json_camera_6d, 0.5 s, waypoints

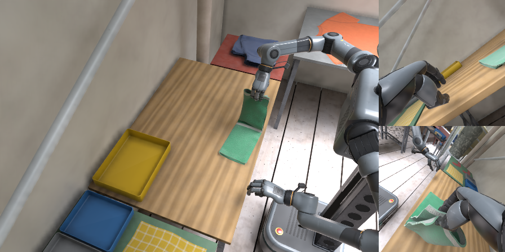R 343 -135 1450, 1 64 77, -45 69 -56, 1, tips 16 32 124, 24 48 124, 6 50 126, -13 48 121. L 283 281 1285, -59 32 74, 70 66 28, 25, tips 17 -26 123, 25 -68 124, 6 -68 124, -14 -67 121. Base. Camera 1234, 0 -66 -75
{"right": {"position": [0.343, -0.135, 1.450], "rotation": [0.893, 0.343, -0.292, -0.450, 0.692, -0.565], "gripper": 0.001, "thumb": [0.016, 0.032, 0.124], "index": [0.024, 0.048, 0.124], "middle": [0.006, 0.050, 0.126], "ring": [-0.013, 0.048, 0.121]}, "left": {"position": [0.283, 0.281, 1.285], "rotation": [0.399, -0.685, 0.610, 0.700, 0.657, 0.280], "gripper": 0.025, "thumb": [0.017, -0.026, 0.123], "index": [0.025, -0.068, 0.124], "middle": [0.006, -0.068, 0.124], "ring": [-0.014, -0.067, 0.121]}, "base": [0.000, 0.000, 0.000]}

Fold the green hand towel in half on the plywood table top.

{"right": {"position": [0.344, -0.135, 1.449], "rotation": [0.893, 0.342, -0.292, -0.450, 0.693, -0.563], "gripper": 0.000, "thumb": [0.020, 0.063, 0.111], "index": [0.023, 0.031, 0.116], "middle": [0.006, 0.038, 0.119], "ring": [-0.013, 0.048, 0.121]}, "left": {"position": [0.283, 0.281, 1.285], "rotation": [0.399, -0.685, 0.610, 0.700, 0.657, 0.280], "gripper": 0.025, "thumb": [0.017, -0.026, 0.124], "index": [0.026, -0.068, 0.124], "middle": [0.006, -0.068, 0.125], "ring": [-0.014, -0.067, 0.121]}, "base": [0.000, 0.000, 0.001]}
